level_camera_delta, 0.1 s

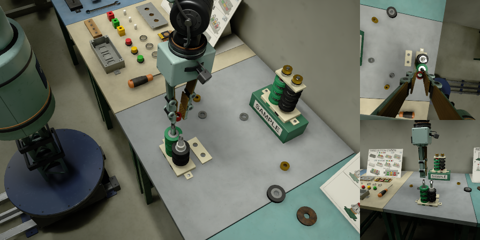R -3 765 589, -9 99 -5, -87 -11 -49, 24. Camera 970, 0 81 59, 100 0 0

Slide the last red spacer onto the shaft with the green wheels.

R491504491499500502491
